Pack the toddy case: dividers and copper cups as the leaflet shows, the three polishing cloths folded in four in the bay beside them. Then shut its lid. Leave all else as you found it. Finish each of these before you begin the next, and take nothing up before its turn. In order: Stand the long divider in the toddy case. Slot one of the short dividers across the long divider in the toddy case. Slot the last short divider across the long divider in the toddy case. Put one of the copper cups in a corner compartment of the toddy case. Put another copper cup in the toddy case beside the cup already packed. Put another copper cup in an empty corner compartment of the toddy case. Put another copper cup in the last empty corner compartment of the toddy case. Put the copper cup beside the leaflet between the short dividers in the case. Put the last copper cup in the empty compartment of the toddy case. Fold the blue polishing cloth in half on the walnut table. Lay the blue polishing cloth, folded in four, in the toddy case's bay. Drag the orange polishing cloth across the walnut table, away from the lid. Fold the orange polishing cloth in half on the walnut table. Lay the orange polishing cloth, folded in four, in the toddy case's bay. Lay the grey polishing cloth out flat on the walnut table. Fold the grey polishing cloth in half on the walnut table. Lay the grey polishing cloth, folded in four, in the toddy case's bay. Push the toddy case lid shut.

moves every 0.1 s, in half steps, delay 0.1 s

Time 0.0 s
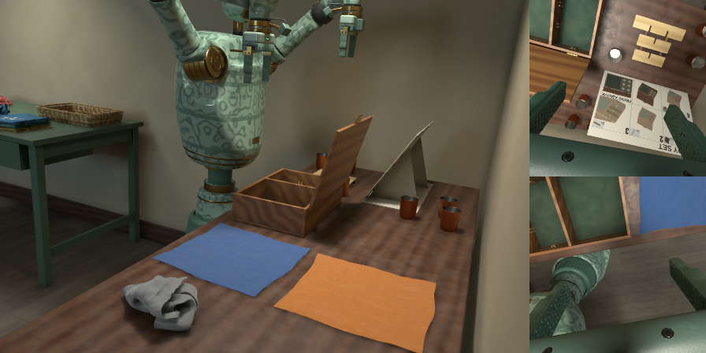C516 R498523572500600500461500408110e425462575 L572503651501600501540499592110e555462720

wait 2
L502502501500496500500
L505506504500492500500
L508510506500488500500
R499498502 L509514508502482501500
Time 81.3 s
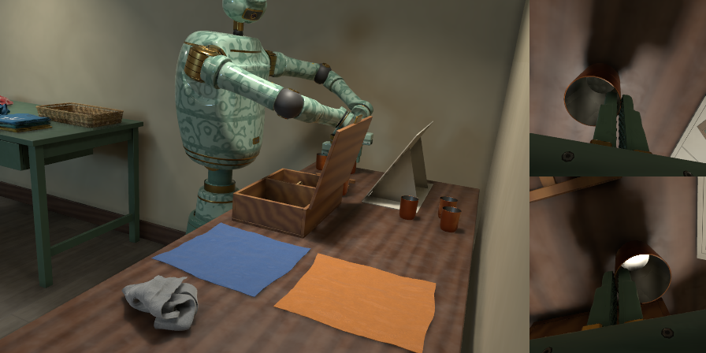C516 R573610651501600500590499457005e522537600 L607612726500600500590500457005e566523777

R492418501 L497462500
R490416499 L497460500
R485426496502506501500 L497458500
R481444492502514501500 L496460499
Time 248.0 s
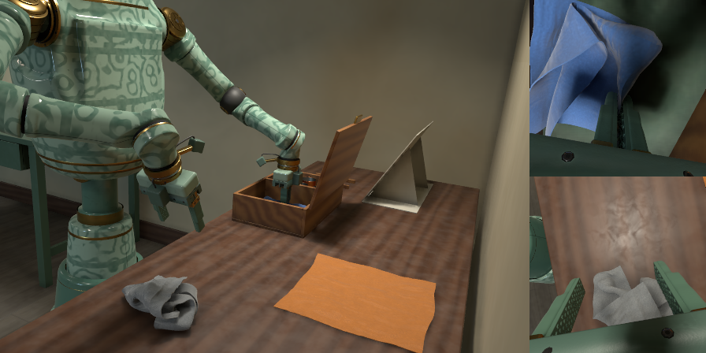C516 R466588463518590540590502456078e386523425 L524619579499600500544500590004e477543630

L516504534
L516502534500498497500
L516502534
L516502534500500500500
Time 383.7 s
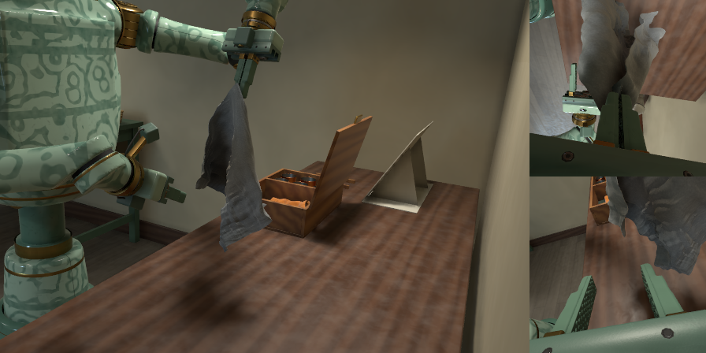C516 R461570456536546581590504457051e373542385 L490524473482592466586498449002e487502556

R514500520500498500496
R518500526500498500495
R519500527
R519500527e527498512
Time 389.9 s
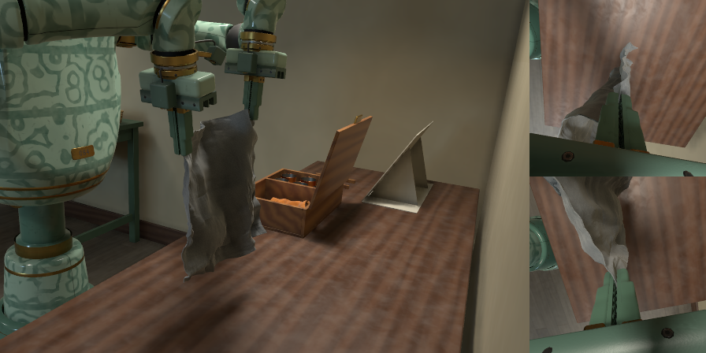C516 R472542427506598516590501456002e406494381 L497534471497600495589500454002e488496544

R504476477481500507500 L506506500507500498500e499504486
R503482484486500504500 L503504500505500497500
R502488488490500502500 L500504500
L500500500501500498500
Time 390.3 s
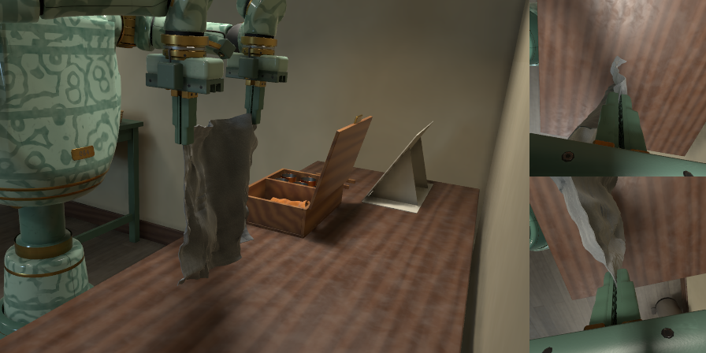C516 R473537422500600502590500456002e410486384 L498536471500600500589500455002e488496541

hold
R499498502
hold
hold
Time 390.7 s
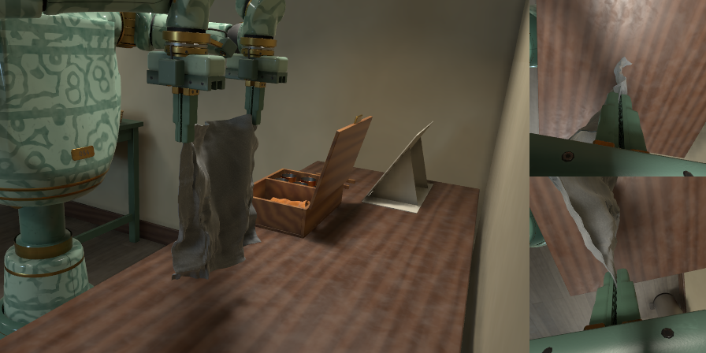C516 R474536422500600501590500456002e410486385 L498536471500600500589500455002e488496541

hold
hold
hold
hold
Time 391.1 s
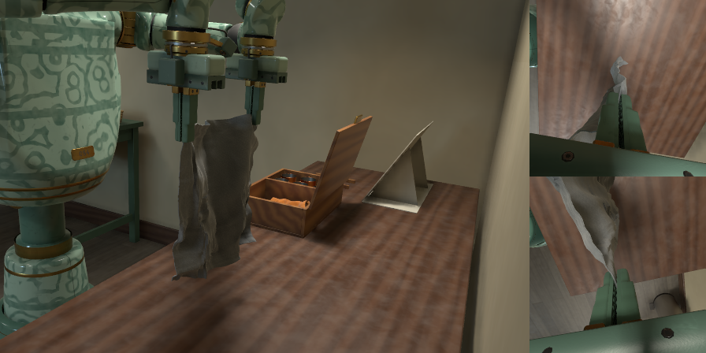C516 R474536422500600501590500456002e410486384 L498536471500600500589500455002e488496541

hold
hold
hold
hold
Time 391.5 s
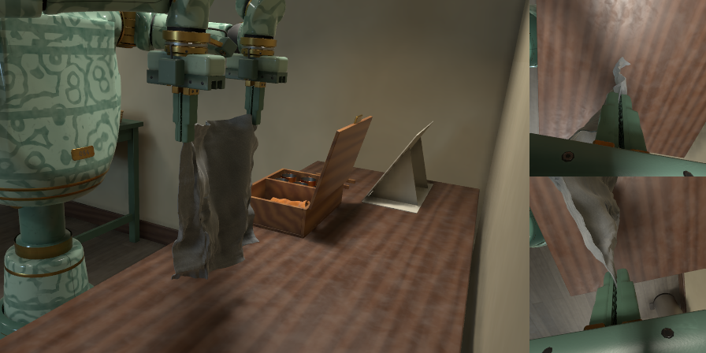C516 R474536422500600501590500456002e410486384 L498536471500600500589500455002e488496541

hold
hold
hold
hold
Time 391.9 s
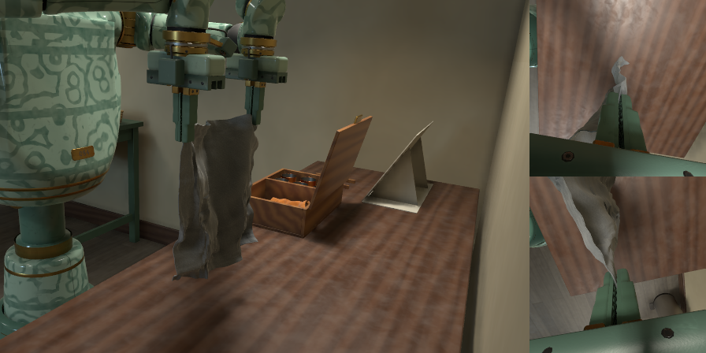C516 R474536422500600501590500456002e410486384 L498536471500600500589500455002e488496541

hold
hold
hold
hold
hold
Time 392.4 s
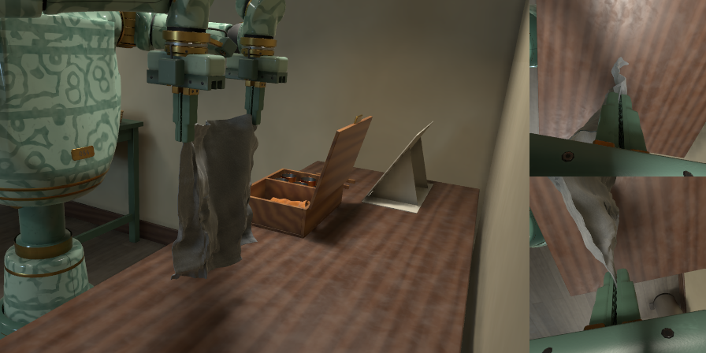C516 R474536422500600501590500456002e410486384 L498536471500600500589500455002e488496541

hold
hold
hold
hold
hold
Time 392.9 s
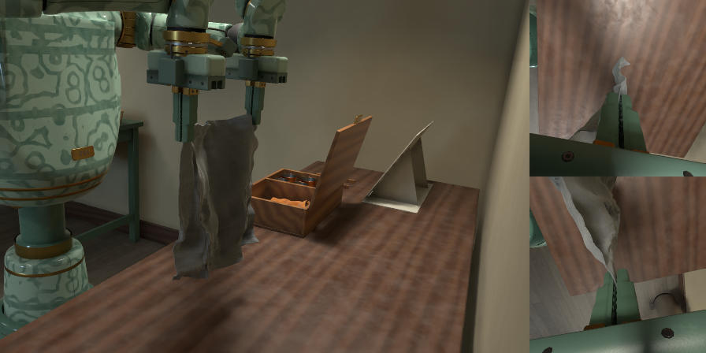C516 R474536422500600501590500456002e410486384 L498536471500600500589500455002e488496541

hold
hold
hold
R498500499
R497500495 L500500506
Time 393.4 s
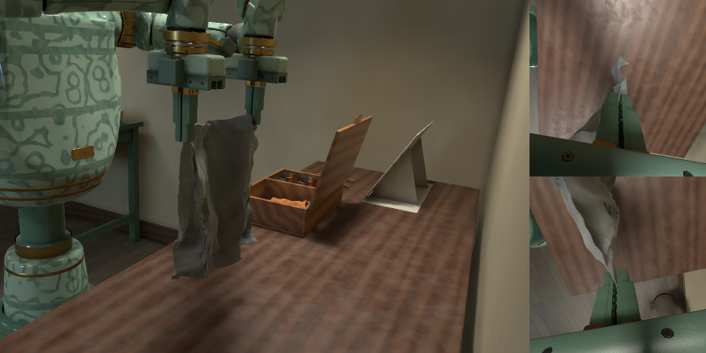C516 R474536421500600501590500456002e410486384 L498536471500600500589500455002e488496541

R495500493 L502500507
R495498493 L504498508
R495498493 L504498508
R495498493 L504498508
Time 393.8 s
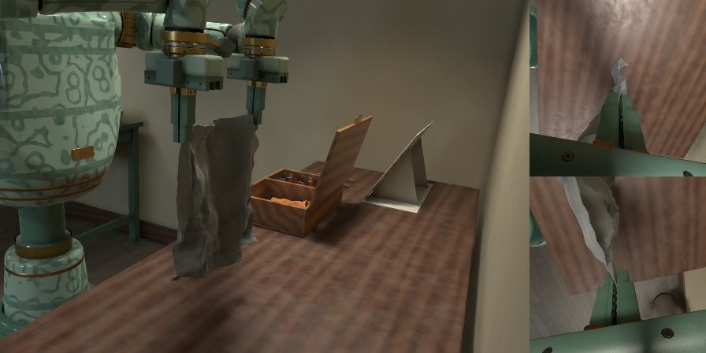C516 R473536420500600501590500456002e409486383 L499536472500600500589500455002e488496542

R495500493 L501500508
R495500493 L501500508
R495500493 L504500508
R495498493 L504498508
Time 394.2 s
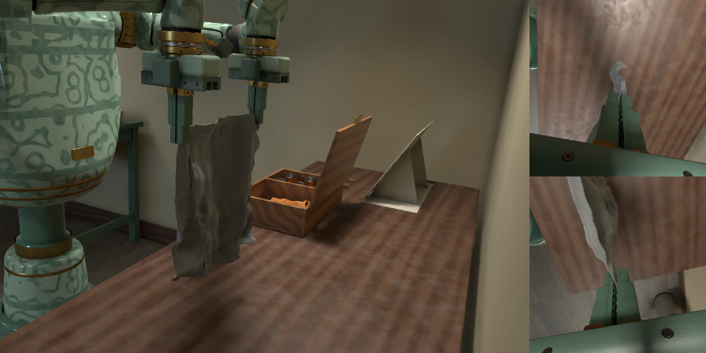C516 R472536418500600501590500456002e408486382 L500536474500600500589500455002e488497544

R494498492 L504498508
R494498492 L502498507
R495498493 L502500507
R496500492499500502500 L502500510
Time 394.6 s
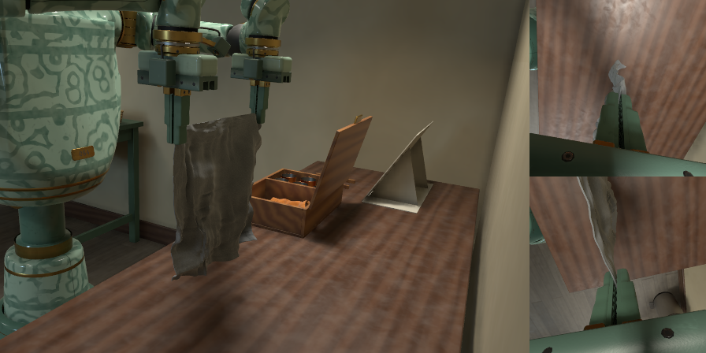C516 R471536417500600501590500456002e407486381 L500536475500600500589500455002e488497545

R500500503500500500500 L498498499
hold
hold
R498498499
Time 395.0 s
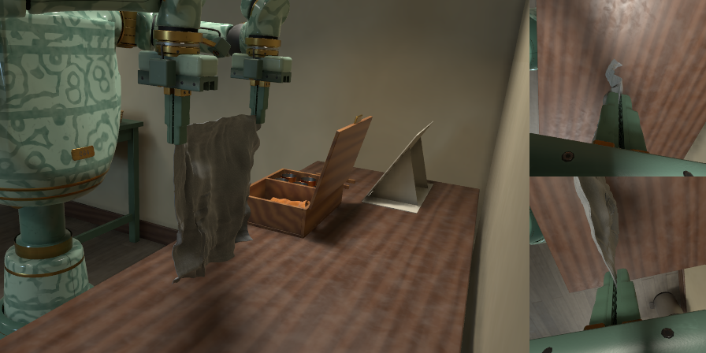C516 R471536417500600501590500456002e407486382 L500536475500600500589500455002e488496544

hold
hold
hold
hold
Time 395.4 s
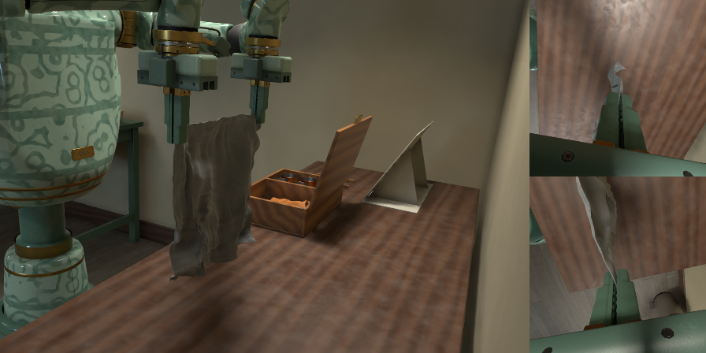C516 R471536417500600501590500456002e407486382 L500536475500600500589500455002e488496544

hold
R500500500 L499500502
R504506498499500502500 L503506500
R508514496 L508514496
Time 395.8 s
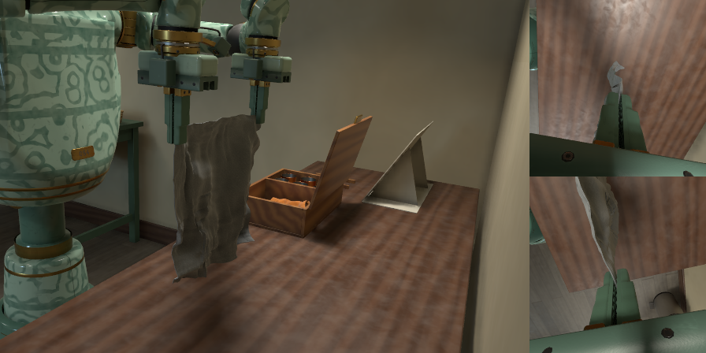C516 R472536417500600501590501456002e407486382 L500536475500600500589500455002e488497544

R514524493 L514524493
R518530491498502499500 L516532490500498500500
R522536490 L520536488
R521538491 L520540488
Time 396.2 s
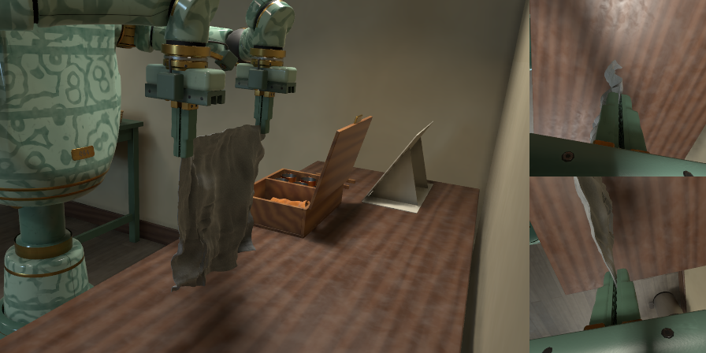C516 R475543415499600500589500455002e410490384 L504543473499600500590501456002e487501542

R511542496 L511542493
R499542502498500499500 L500542500
R486542507 L486540507
R477540512 L477540512
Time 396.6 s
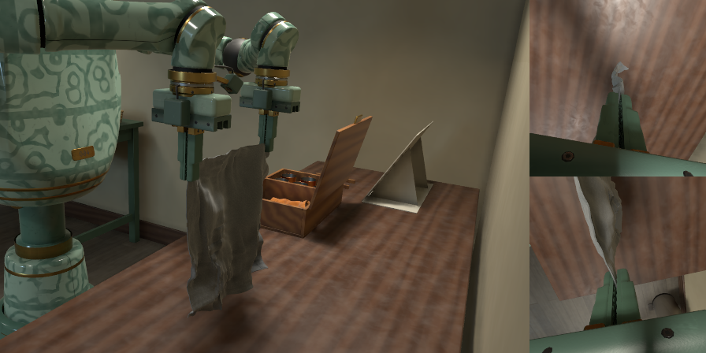C516 R476552415500600499589500455002e410496384 L505552472500600500590500456002e486507542

R470540514 L471540515
R467538514 L469538515
R466534516 L466536516
R464534517 L464534517
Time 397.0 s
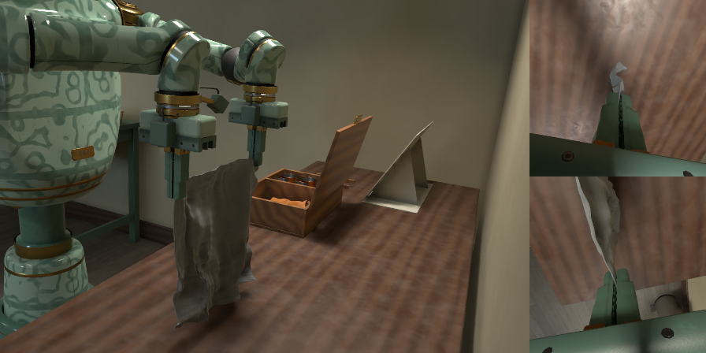C516 R470560418500600499589500455002e406500382 L498560475500600500590500455002e485512546

R464534517500500503500 L466532518e492528522
R464534517 L464532517
R464532517 L464534517
R464532517 L464534517
